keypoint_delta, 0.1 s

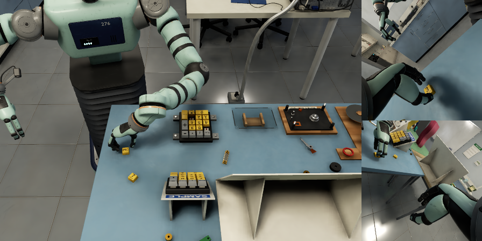R -486 646 579, 3 100 -3, 52 -4 -85, 32, tips 13 17 105, 18 62 105, 3 62 106. L -187 745 597, -4 100 -1, 99 4 14, 32, tips 13 -17 104, 17 -62 105, 3 -62 106. Base. Camera 1575, 0 72 69, 100 0 0

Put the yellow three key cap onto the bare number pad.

R500500500500500500500500500t500500500i500501500m500500500 L501501499504500501495499500t500501500i500500500m500499500 B500500500
